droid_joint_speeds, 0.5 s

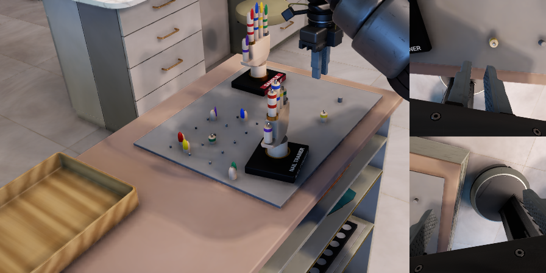R joints 132 34 -110 131 -70 29 -131, 400 -221 260, 0 0 -100, -68 -73 0, 110. L joints 121 15 -118 117 -60 18 23, 453 118 169, -1 0 -100, 23 -97 0, 18. Torso joints 742. Camera -331 851 708, 74 -38 -56, -51 -86 -8

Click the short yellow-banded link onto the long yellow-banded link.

[0.00, 0.00, 0.00, 0.00, 0.00, 0.00, 0.00, 0.00, -0.33, -0.23, -0.18, -0.22, 0.16, -0.29, -0.57, 0.84, 0.000]
